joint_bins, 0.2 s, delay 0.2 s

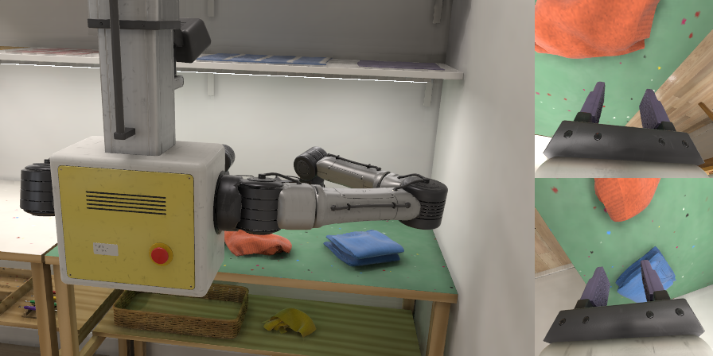R joints 80 71 -78 130 77 -86 -31, 432 -317 920, 26 0 -97, 97 0 26, 50. L joints 77 9 -78 101 79 -103 14, 440 -57 895, 0 0 -100, -97 -25 0, 55. Torso joints 306. Base. Camera -984 -388 1456, 95 13 -29, 14 -99 3

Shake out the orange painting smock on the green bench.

128 128 128 128 128 128 128 137 131 124 117 123 129 138 135 150 128 128 128 128
